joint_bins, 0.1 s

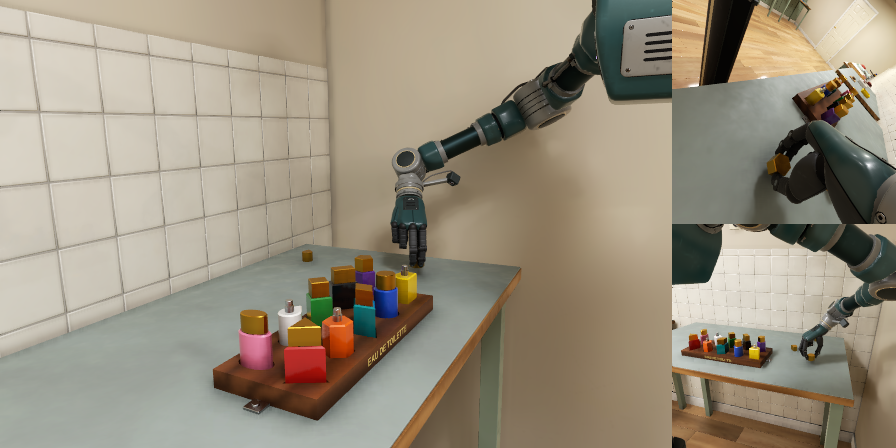R joints 53 56 -80 77 113 -70 -106, 453 -251 38, 2 0 -100, -39 92 0, 23, tips 15 27 124, 24 65 126, 6 64 125, -10 41 58, -21 41 52. Torso joints 844. Base. Camera 84 750 316, 49 -85 -18, -87 -49 -3

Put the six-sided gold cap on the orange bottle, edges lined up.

136 134 124 141 130 131 141 20 129 128 128 128 128 128 128 128 128 128 129 127 128 128 128 129 128 128 128
